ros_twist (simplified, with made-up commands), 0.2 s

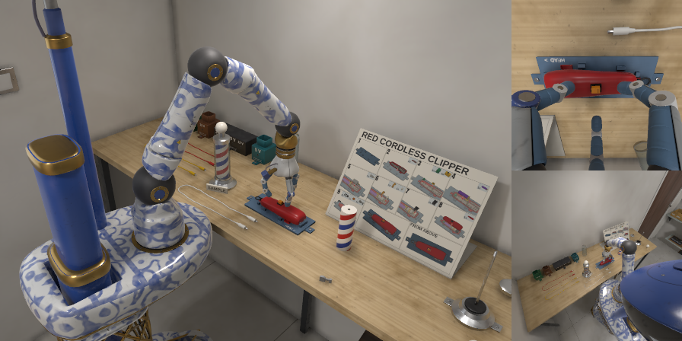R 461 -76 69, -2 0 -100, 39 92 -1, 70, tips 0 -44 144, 37 21 145, -36 21 145. Base. Camera -370 -923 872, 55 65 -52, 77 -64 1

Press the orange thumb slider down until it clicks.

twist: {linear: {x: 0.002, y: 0.022, z: 0.001}, angular: {x: 0.00, y: 0.00, z: 0.00}}
gripper: {position: 0.069}
thumb: {thumb_x: 0.000, thumb_y: 0.005, thumb_z: 0.002}
index: {index_x: 0.000, index_y: 0.000, index_z: 0.000}
middle: {middle_x: 0.000, middle_y: 0.000, middle_z: 0.000}
cmd_vel: {linear: {x: 0.000, y: 0.000}, angular: {z: 0.00}}
